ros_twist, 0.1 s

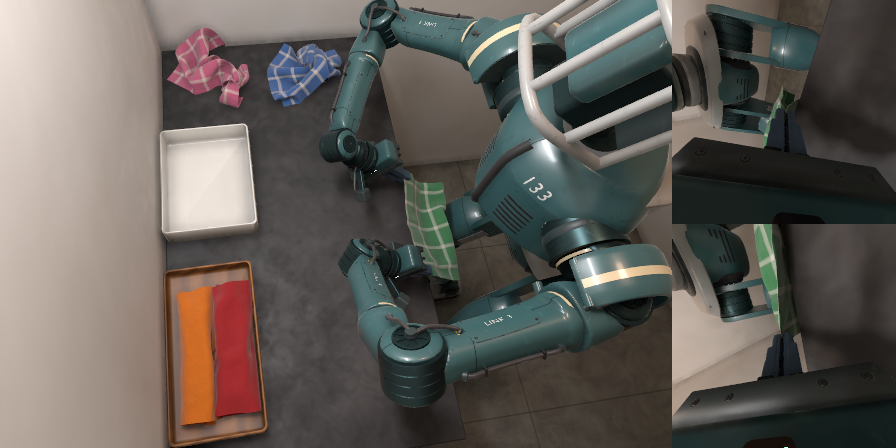R 209 -178 46, -76 5 -65, 65 0 -76, 3. L 212 50 44, -75 -3 -67, 67 -1 -75, 3. Camera 511 372 1063, -12 -40 -91, -99 15 6

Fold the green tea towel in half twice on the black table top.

right_twist: {linear: {x: 0.088, y: -0.001, z: -0.014}, angular: {x: 0.00, y: 0.00, z: 0.00}}
right_gripper: {position: 0.000}
left_twist: {linear: {x: 0.088, y: 0.001, z: -0.009}, angular: {x: 0.00, y: 0.00, z: 0.00}}
left_gripper: {position: 0.000}
